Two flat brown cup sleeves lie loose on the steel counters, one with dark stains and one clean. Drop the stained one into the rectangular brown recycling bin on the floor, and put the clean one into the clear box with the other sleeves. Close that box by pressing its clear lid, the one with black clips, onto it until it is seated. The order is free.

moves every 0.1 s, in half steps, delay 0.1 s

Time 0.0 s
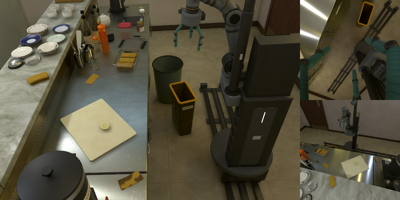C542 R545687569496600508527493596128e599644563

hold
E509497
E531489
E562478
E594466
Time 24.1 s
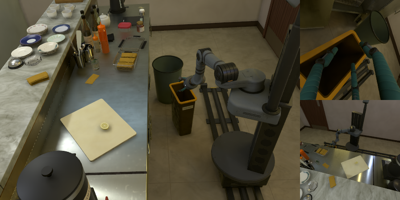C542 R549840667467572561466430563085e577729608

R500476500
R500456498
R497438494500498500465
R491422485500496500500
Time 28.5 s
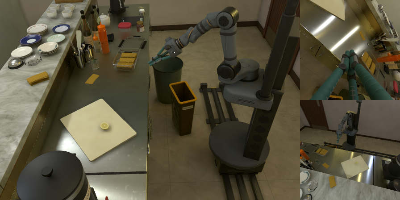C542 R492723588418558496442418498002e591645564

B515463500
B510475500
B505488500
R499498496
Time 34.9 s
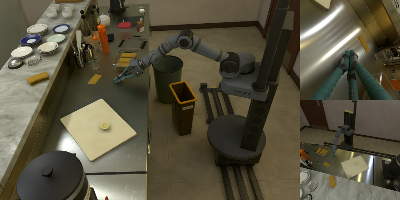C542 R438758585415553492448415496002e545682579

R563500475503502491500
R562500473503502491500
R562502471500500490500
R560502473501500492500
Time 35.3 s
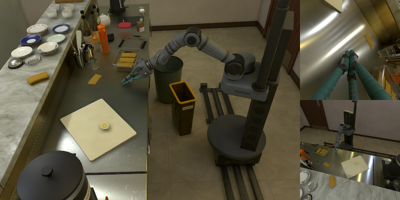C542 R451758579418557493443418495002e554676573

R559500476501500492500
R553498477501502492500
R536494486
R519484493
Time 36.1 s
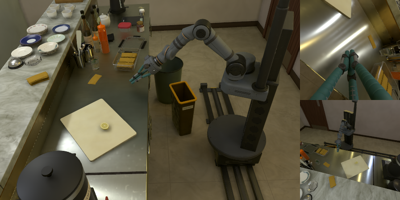C542 R462748574422562487439421489010e562663573

R495484505502446498540
R496488503500442498540
R498486502500440498540
R499486504500440498540
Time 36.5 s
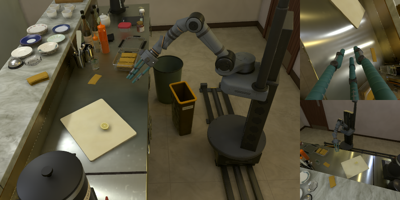C542 R460745575435563458448422464045e553662590

R499488506500442498540
R499488506500442498532
R499488504500442498500
R499488506500446498500
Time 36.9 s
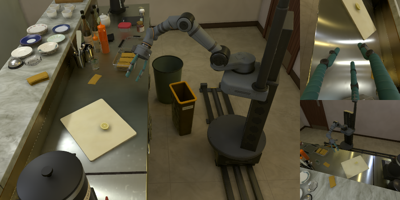C542 R460742576460564435467423445081e541672605

R499490506500458500500
R499494504498472500500
R500496500498486500500
hold
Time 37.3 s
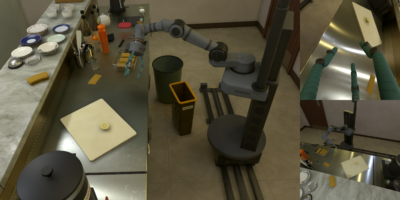C542 R460740577477565427480424438086e533684613

hold
hold
R490500504498508500460
R479502508498518502460
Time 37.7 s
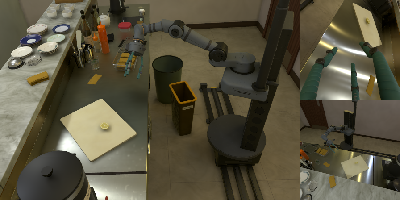C542 R459740577475564427479423440085e533684613

R466502512497532505460
R452502516497544505460
R445502522497552505460
R441502522495554505460
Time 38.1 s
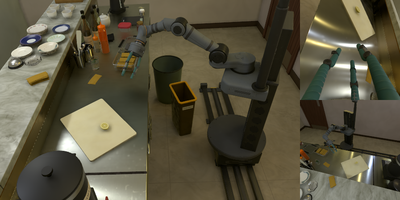C542 R449741580452561437464421451053e538677608

R441502524495556505460
R442502526497556505460
R444502526497556507465
R444502526497554507500
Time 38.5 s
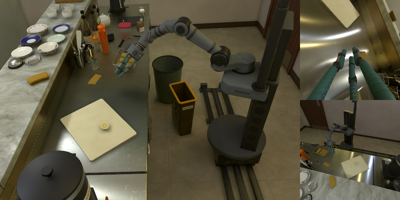C542 R437741586428557459451418471017e541674599

R440508527497550507500
R433512526497542509500
R429518524498532511500
R425522523498524513500
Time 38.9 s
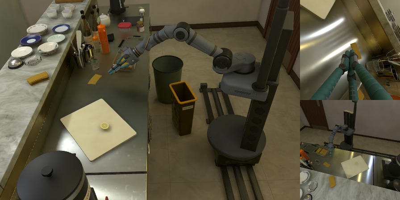C542 R423744591416552482449414489002e537681591

R424524521498520514500
R426524519498518514500
R433524513498514513500
R443522510499510508500
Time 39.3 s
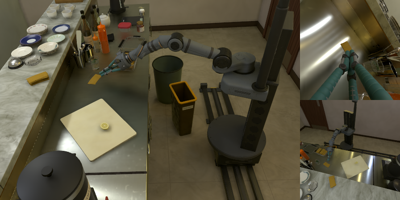C542 R408750595411544492456410496002e528697591

R454520504
R465520500
R475520498498500502500
R484518499
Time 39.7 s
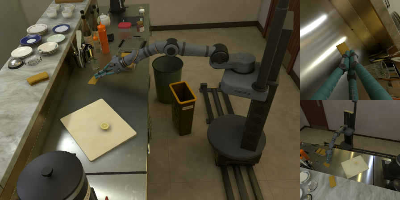C542 R400755596410543495457410498002e523707596

R491518497
R496518499e500534500
R498516500e499526496
R500514500
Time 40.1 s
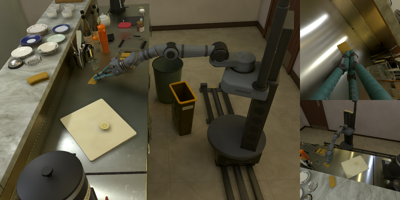C542 R399757596409542494459409498002e523712596

hold
R500516500
hold
hold
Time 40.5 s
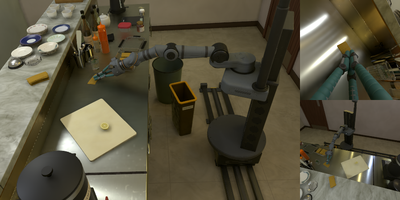C542 R399757596409541494459409498002e523713596

R504516499
R506516497
R513514496501500496500
R521514494
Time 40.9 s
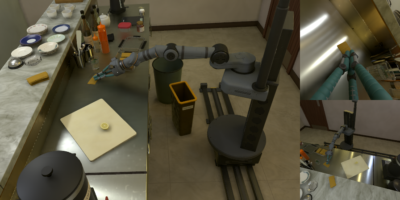C542 R399757596409541494459409498002e523713593

R527514493501498494500
R525514494501498494500
R525514494
R525514494501498494500
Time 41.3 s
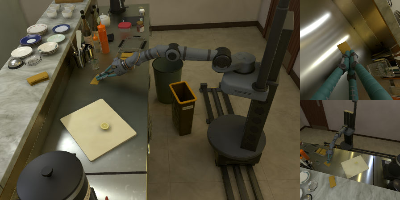C542 R404757595410543494457410497002e527710589

R525514494
R523514494e514492487
R517514495e510500490
R513514496501498494500e504494497
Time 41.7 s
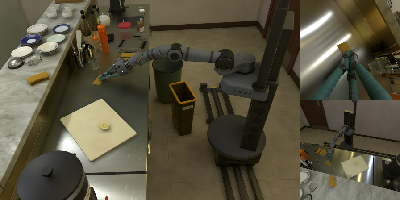C542 R409757594410543493457410497002e530709586

hold
R504514499499500496500
hold
hold
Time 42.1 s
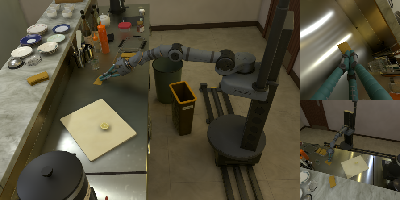C542 R409757594411544493456410497002e530708586

hold
Re495484505
Re495474507
Re490472510
Re491476510
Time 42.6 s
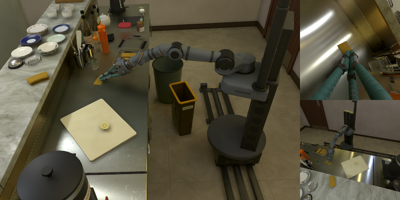C542 R409757594411544493456410497002e529705587

Re491480510
Re492478512
R508514497
R515514495
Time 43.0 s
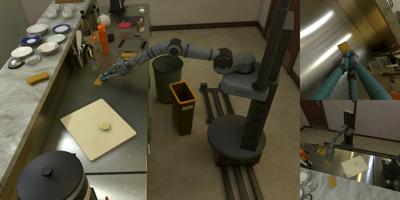C542 R409758594411544493456410497002e528701589

R531514489501500494500
R542514483501500492500
R549514479501500492500e525466478
R551512479503500491500
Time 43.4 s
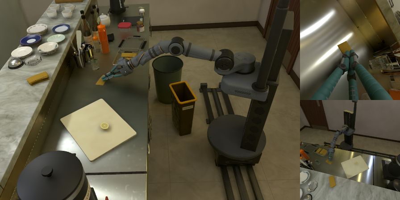C542 R416757592411546493454411497002e533696585

R553512479502500489500
R553512479501500492500
R555512476500500488500
R555512478502500487500
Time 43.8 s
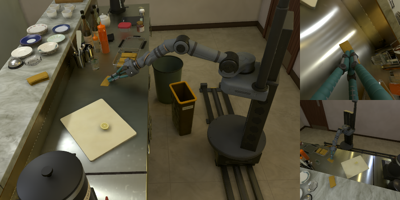C542 R427757588413549494451413497002e541689579

R552512481503500491500
R553512479501500492500
R555512476500500488500
R553506477500498488500
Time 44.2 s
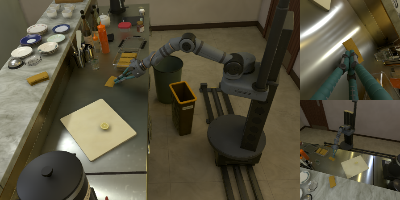C542 R438758584415552495448415497002e548685575

R555506476500498490500
R553506479501500496500
R555506476501500494500
R555506476501500492500
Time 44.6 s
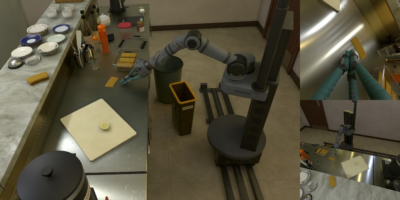C542 R449758580418557495443418496002e555679571

R550506481501500494500
R553506477501500492500
R542506483501500494500
R532506486
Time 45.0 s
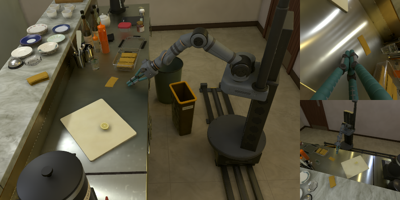C542 R459758576420559495441420497002e563676568

R517506491
hold
hold
hold
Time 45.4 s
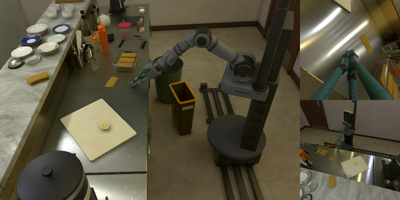C542 R461758575421561496440420497002e564675568

R498496498
R488486502
R467476512500496500500
R449474521500490500500
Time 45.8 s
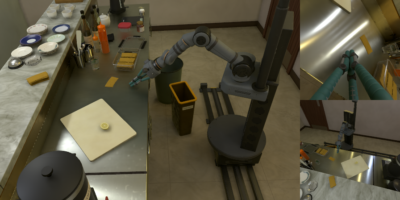C542 R459756575421561495439421496002e561673569

R430482532498486502500
R421492538497482505500
R419494538499482504500
R425496535499482504500
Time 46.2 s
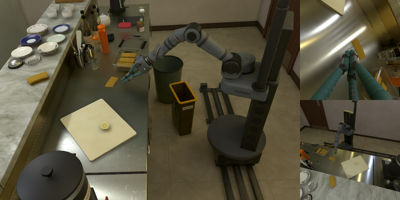C542 R444753583422561487440420490002e546674582

R435502525499486504500
R448512515498492502500
R462518504
R476520500
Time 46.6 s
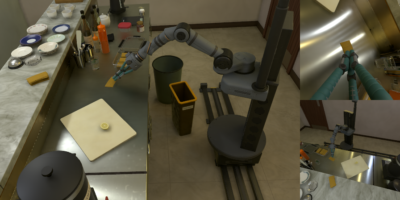C542 R431754588422560480442420485002e537680591

R487520498
R496518499500500502500
R500514500
R502516500
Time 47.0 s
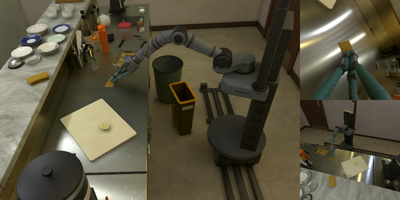C542 R428757588421558479444419485002e535684590

R508516497
R515516493501502496500
R523516492501504494500
R527516489501504494500
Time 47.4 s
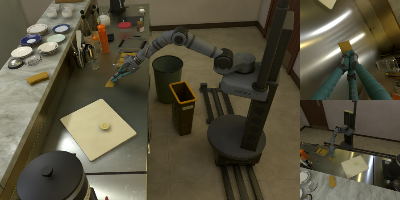C542 R430757587421558481444418486002e537683589

R528516487501504496500
R529516489
R528516487501502494500
R527516489501504494500
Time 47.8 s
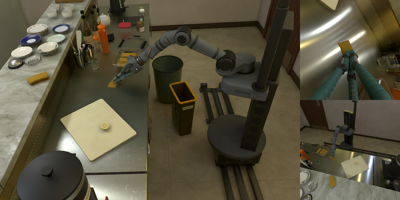C542 R435757586420558483443419488002e541681585

R528516487501504494500
R528516487
R528516487501502494500
R527516489499504496500
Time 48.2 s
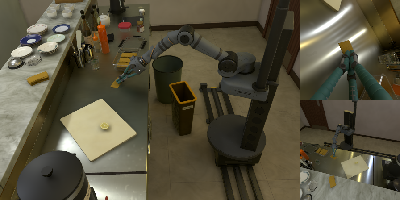C542 R440757584421560486441420489002e545678581

R528516487501504496500
R529516489501504496500
R529516489501504494500
R529516489501504494500
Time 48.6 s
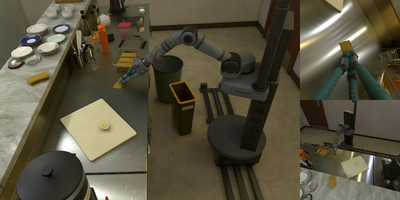C542 R445757582420559488441420492002e549677578

R528516487501504494500
R528516487
R529516489501502494500
R527516489501504494500
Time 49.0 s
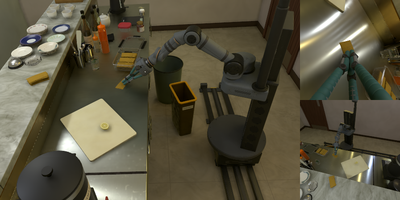C542 R450757581421561491440420493002e553676574

R529516489501504496500
R528516487499504496500
R523516490
R515516493501500494500
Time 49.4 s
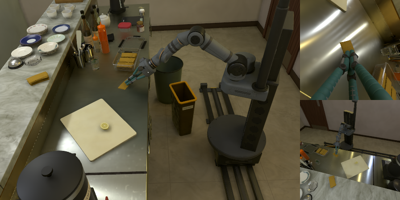C542 R455757579421561493439421495002e558675571

R511516494501500494500
hold
hold
hold
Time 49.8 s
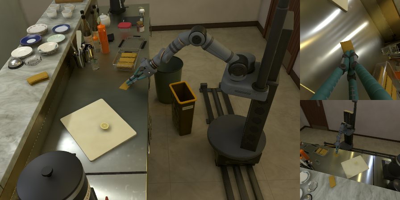C542 R456757579421562494439421495002e558675571

R504504497
R504490499
R500468500500494498500
R496450503500488500540
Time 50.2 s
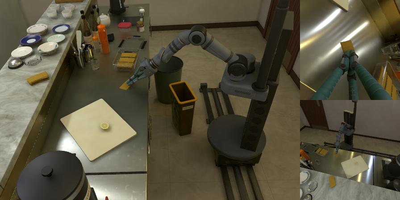C542 R456755578422563493437422495002e558671572

R495458505500474498540
R495472505500458498540
R495480505500446498540e462484588
R496482503500442498540
